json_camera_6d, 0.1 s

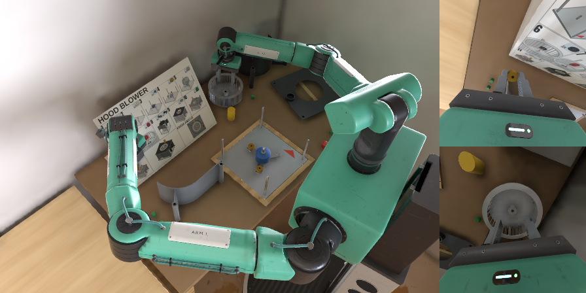R 25 -277 1658, 0 58 81, -95 -25 17, 48. L -287 66 1352, 0 58 81, 51 -70 50, 24. Base. Camera 1277, 0 -58 -81
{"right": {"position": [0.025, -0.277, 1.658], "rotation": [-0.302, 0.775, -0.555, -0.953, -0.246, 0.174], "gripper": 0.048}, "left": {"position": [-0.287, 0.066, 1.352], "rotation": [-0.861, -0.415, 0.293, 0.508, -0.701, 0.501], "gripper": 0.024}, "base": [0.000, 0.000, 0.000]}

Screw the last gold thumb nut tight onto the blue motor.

{"right": {"position": [0.025, -0.277, 1.658], "rotation": [-0.302, 0.775, -0.555, -0.953, -0.246, 0.174], "gripper": 0.048}, "left": {"position": [-0.233, 0.051, 1.358], "rotation": [-0.895, -0.360, 0.265, 0.446, -0.730, 0.517], "gripper": 0.000}, "base": [0.000, 0.000, 0.000]}
